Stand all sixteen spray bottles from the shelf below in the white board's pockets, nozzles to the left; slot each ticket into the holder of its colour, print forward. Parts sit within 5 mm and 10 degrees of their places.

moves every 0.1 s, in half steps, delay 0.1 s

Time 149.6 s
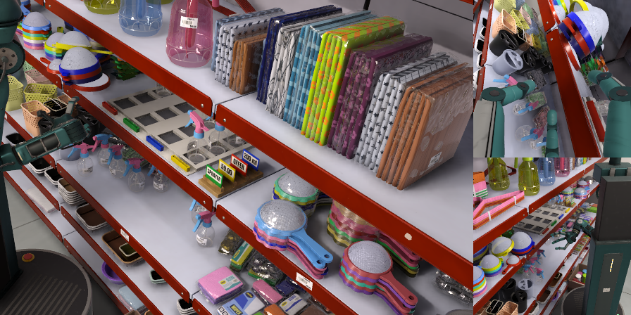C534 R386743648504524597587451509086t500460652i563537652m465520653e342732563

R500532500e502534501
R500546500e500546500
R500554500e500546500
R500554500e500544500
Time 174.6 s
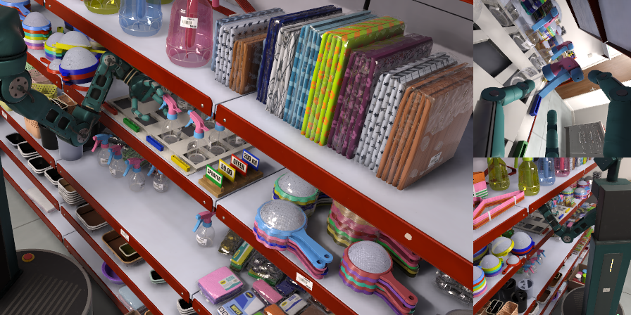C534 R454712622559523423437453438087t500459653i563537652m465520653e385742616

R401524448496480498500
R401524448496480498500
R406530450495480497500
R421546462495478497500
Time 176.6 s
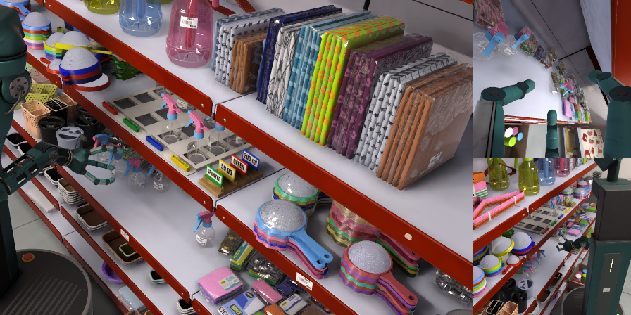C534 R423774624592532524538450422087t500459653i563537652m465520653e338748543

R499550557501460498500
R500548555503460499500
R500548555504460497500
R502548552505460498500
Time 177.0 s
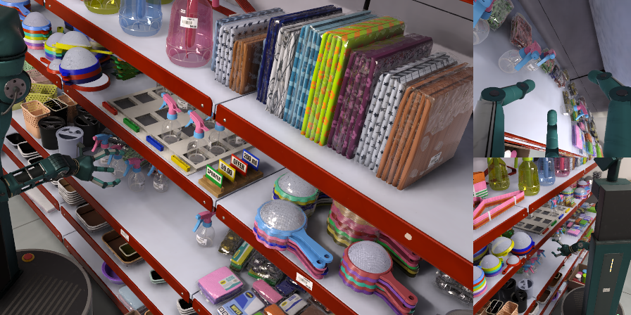C534 R422785636582530548557450434087t500459653i563537652m465520653e338751553

R502548546505460498500
R501542538506462496500
R502536532506468496500
R502528523505474498500
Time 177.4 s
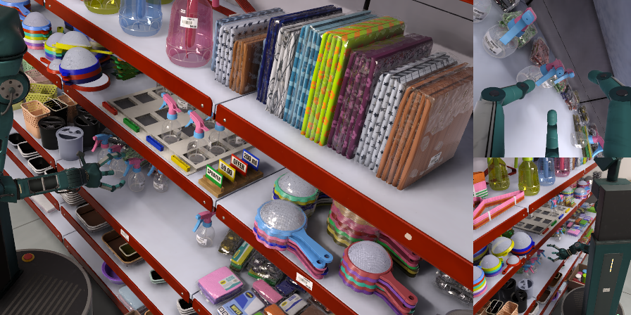C534 R422794645567526569571451450087t500459653i563537652m465520653e343754563

R503520517503482499500
R500512509503490499500
hold
hold
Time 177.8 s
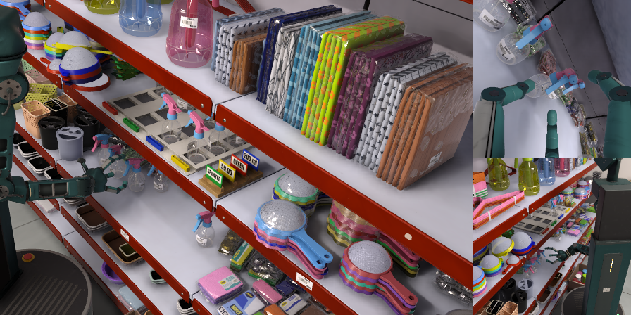C534 R423798648559523577576452456087t500459653i563537652m465520653e347755566

hold
R516500517
R530500534497498501500
R544498548
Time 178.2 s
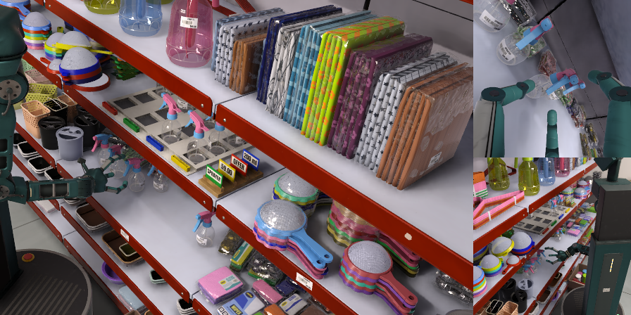C534 R425798650559523577576452456087t500459653i563537652m465520653e351756567

R544500552
R543500549500500500500
R536500542
R527500531
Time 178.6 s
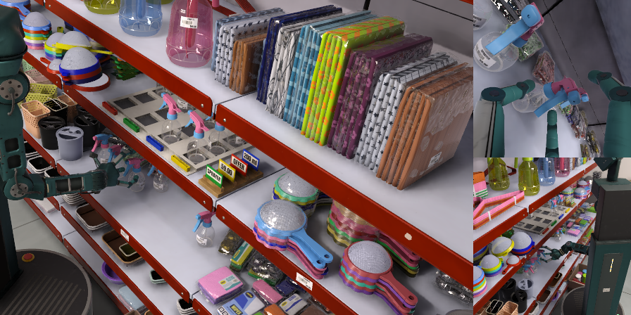C534 R433798661559524577576451457087t500459653i563537652m465520653e361757574

R518500522
R510500511
hold
hold
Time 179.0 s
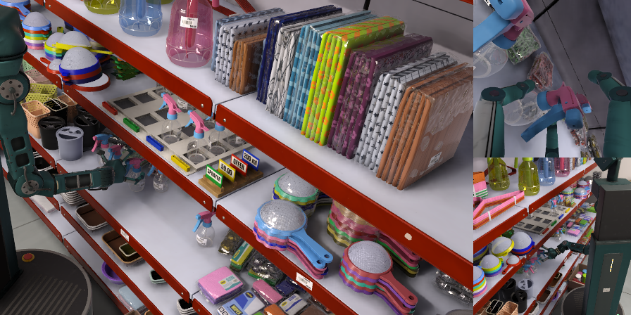C534 R437798665559524577576452457087t500459653i563537652m465520653e364757576

Rt500508500m506497500
Rt500507501m503498501
Rt500507500m503498501
Rt500508500m503498501
Rt500508500m504498501
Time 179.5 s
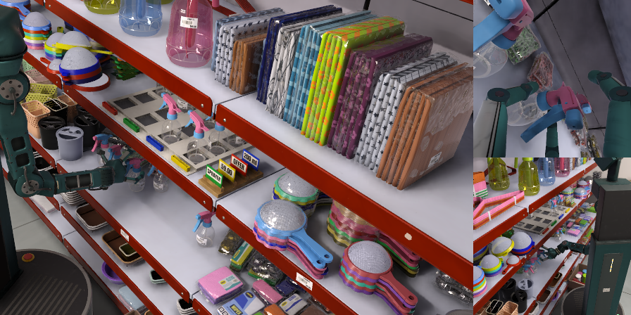C534 R437798664559524577576452457079t500467653i563537652m468518654e364757576

Rm505497500
Rt500503500m505497500
Rm506497499
Rm506497499
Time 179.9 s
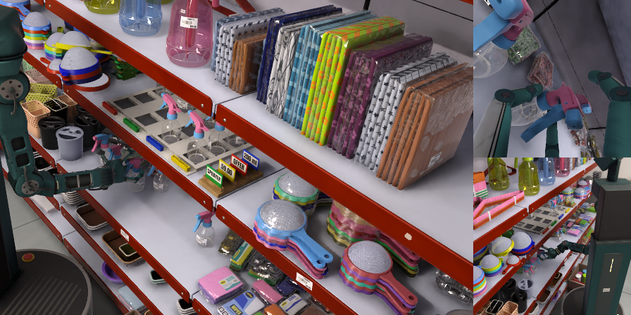C534 R437798664559524577576452457070t500474653i563537652m473515654e364757576

Rm506497499
Rm505497499
Rt500502499m505497500
R498498499500502500500
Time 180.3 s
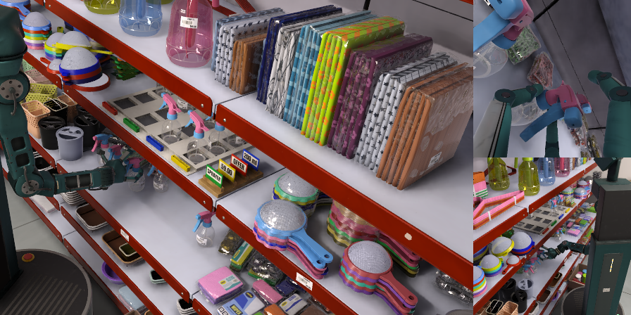C534 R437798664559524577576452457067t500473653i563537652m478513653e364757576

R488488488498510499500t500504498m505497499
R473476474497518501500t500505498m507496498
R456462457496528503500m508495497
R446450445496534503500t500505498
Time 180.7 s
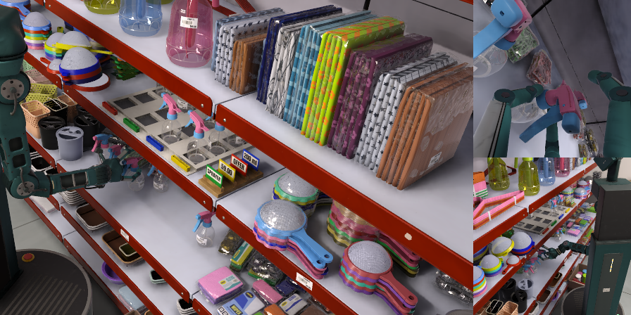C534 R433795661565526571573451452066t500474652i563537652m478513654e356757569

R444444437497538501500
R447444435497538501500
R452448433500534500500
R458452431502530501500
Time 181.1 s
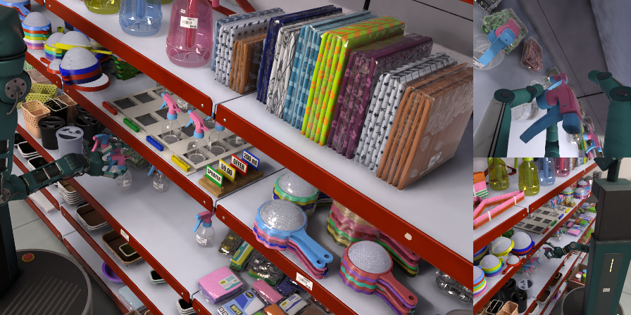C534 R422784647581529551558450436066t500474652i563537652m479512654e345753552

R460454430502528501500
R466452433500528500500
R476444440500530500500
R485434448501532498500
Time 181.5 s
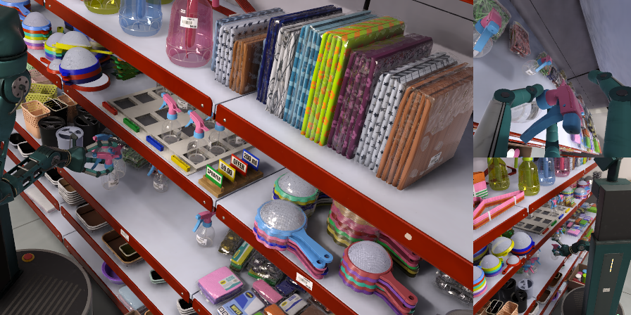C534 R415774633589529535545451426066t500474652i563537652m479512654e348747537

R494422466502538496500
R501412485501542494500
R505408504501544494500
R504408515499542493500
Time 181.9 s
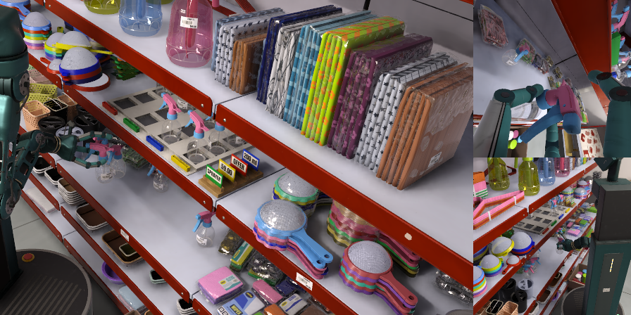C534 R413757626596526512523451416066t500474652i563537652m479512654e360752544

R500406518499542493500
R497404516497542492500
R495400511496542494500
R493394505496540494500
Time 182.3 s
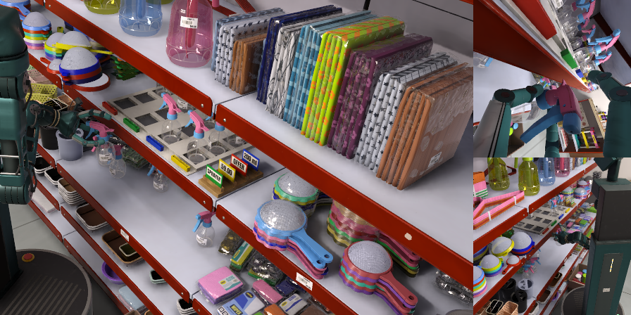C534 R413737628596521483496450413066t500474652i563537652m479512654e361757575

R498388499498536495500
R507386495497534496500
R527390495499530497500
R547398505499524497500
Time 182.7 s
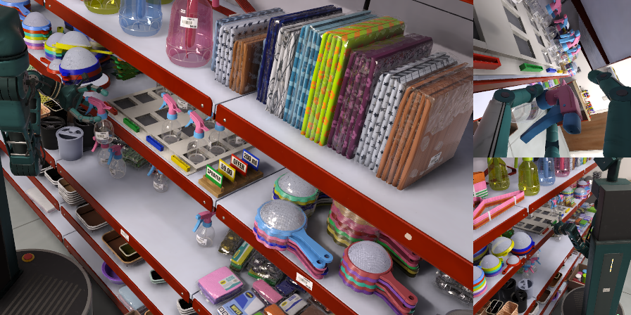C534 R413714627590518459473449418066t500474652i563537652m479512654e360750607

R569416518501520498500
R588436529505516498500
R602464538505514498500
R607486545504512500500
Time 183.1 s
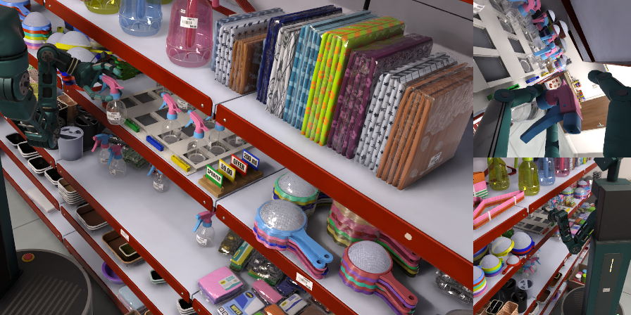C534 R428698631583519447461451422066t500474652i563537652m479512654e372739625

R610502544504510500500
R610506540506508501500
R612508530505506503500
R615506520505506504500
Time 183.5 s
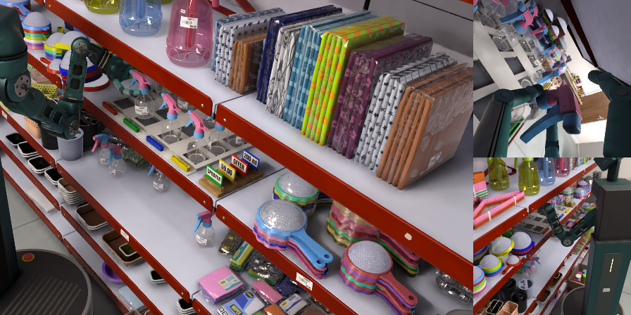C534 R451697639578521441455453424066t500474652i563537652m479512654e386732628

R615506500505508504500
R613506481503508504500
R601508471501506503500
R586512468502504501500
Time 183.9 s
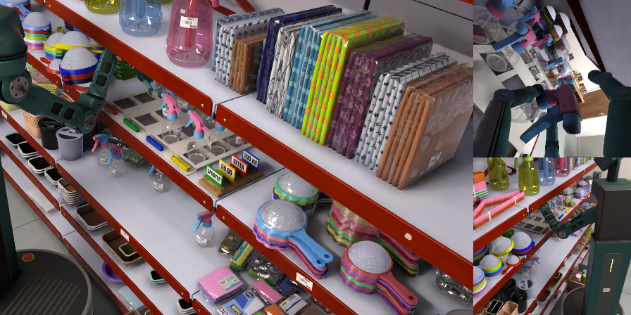C534 R474698638573524435451453427066t500474652i563537652m479512654e400726626

R566514474502502501500
R546516482500502500500
R522510491
R508504497500500500500
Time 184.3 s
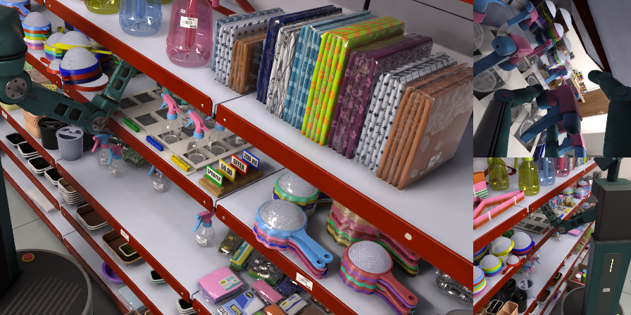C534 R487700632571524433449453429066t500474652i563537652m479512654e406725623

hold
hold
R496510503500506500500
R496520505500512500500
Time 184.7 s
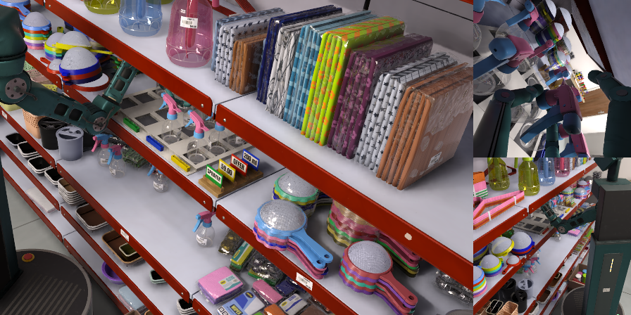C534 R487701632570524433449453429066t500474652i563537652m479512654e406724623

R496524505500510500500
R496522503500506500500
R497518501
R501514498
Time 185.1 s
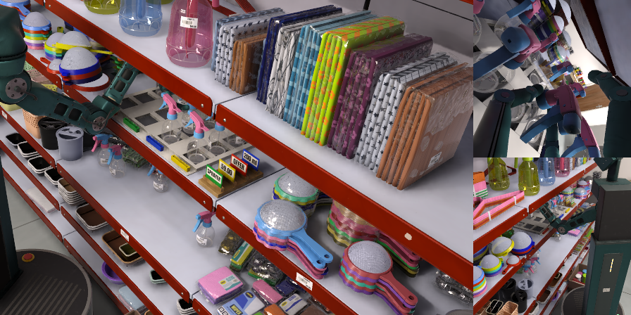C534 R486705633566524429444452432066t500474652i563537652m479512654e405725624

R504510495
R506506492
R505504494
hold
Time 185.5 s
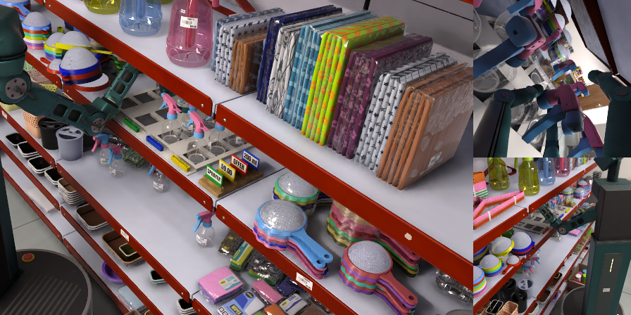C534 R487707632566524429444452432066t500475652i563537652m479512654e405726623

R500502500
hold
Rt500492500m496503500
Rt500494499m496502499
hold
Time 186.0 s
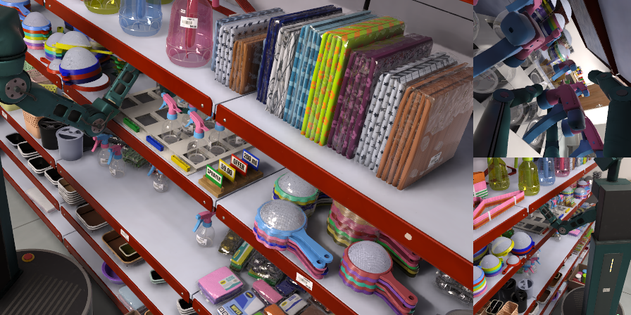C534 R487707632566524429444452432071t500470652i563537652m477513654e405726622

Rt500492500m496502499
Rt500491501m495503500
hold
Rm495503500
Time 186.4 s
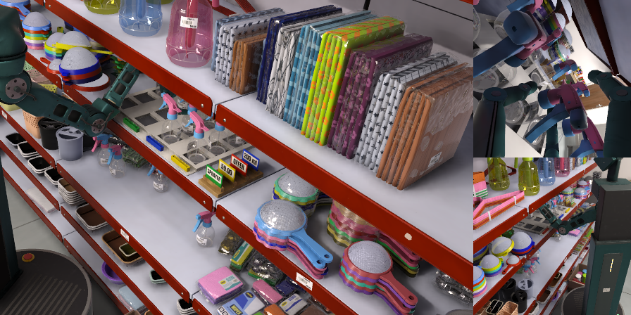C534 R487707632566524429444452432080t500461652i563537652m472516653e405726622

Rm496503499
Rm496502499
Rm495503499
hold
